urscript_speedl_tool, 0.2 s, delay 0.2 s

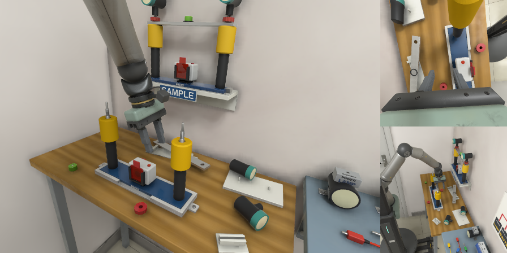R -86 276 513, 27 96 -3, -52 12 -84, 46. Base. Camera 394, 3 38 92, 100 -7 0

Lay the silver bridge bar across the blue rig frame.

speedl(in_tool([0.012, -0.147, 0.099, 0.24, -0.62, 0.30]), a=5)
rq_move(149)
set_base([0.000, 0.000, 0.00])
